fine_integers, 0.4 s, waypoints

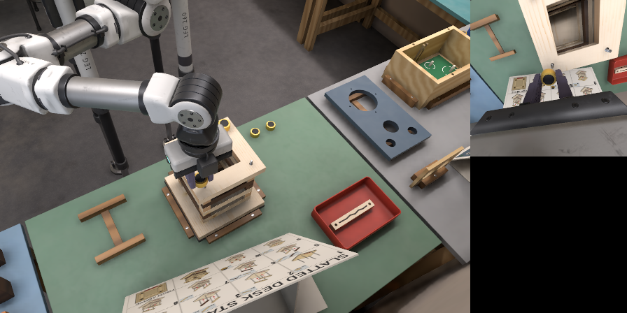R 667 -84 242, 0 0 -100, 7 100 0, 28. Base. Camera 980 -242 841, -45 34 -83, 53 84 6
66686,-8359,24174,-1090,-31373,-52,2804,0,0,0

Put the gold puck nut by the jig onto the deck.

66329,-7357,22721,5578,-30899,-32,0,13,0,0
